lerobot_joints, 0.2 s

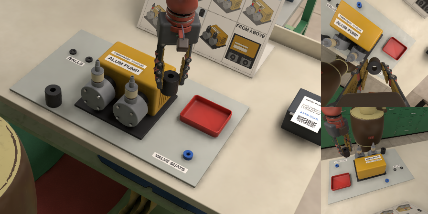R joints 26 13 31 92 0 45 -66, 532 -239 1002, -1 0 -100, 65 -76 -1, 42. Torso joints 270. Camera -322 -680 1880, 61 33 -72, 55 -83 9
{"j1.pos": 25.6, "j2.pos": 13.3, "j3.pos": 30.7, "j4.pos": 92.0, "j5.pos": -0.1, "j6.pos": 44.6, "j7.pos": -65.7, "grip.pos": 32, "t1.pos": 270.2}

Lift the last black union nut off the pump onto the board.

{"j1.pos": 27.0, "j2.pos": 18.0, "j3.pos": 31.8, "j4.pos": 88.9, "j5.pos": -0.2, "j6.pos": 41.3, "j7.pos": -40.3, "grip.pos": 25, "t1.pos": 270.2}
